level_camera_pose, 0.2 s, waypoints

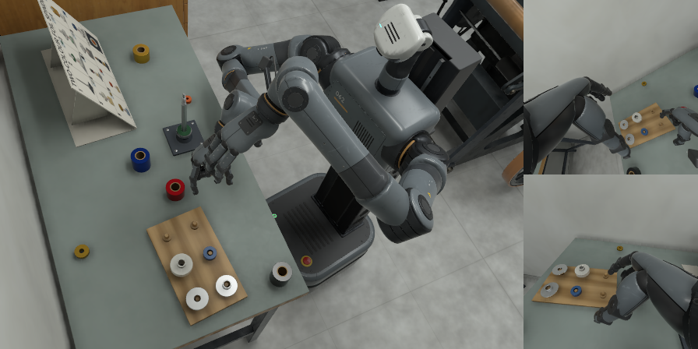R 19 1101 597, 20 84 -50, -96 7 -27, 52, tips 17 0 124, 28 93 125, 6 44 75, -13 40 67. L 57 822 520, 0 100 0, 83 0 56, 96, tips 17 13 122, 29 -106 123, 6 -107 125, -18 -107 121. Base. Camera 2058, 12 86 50, 99 -14 0
R505775399520584450404507473052t500500500i500500500m500500500r500500500 L514706380500600500583500556096t500500500i500500500m500500500r500500500 B500500500

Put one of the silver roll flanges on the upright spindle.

R517792368512584448401507489052r500500499
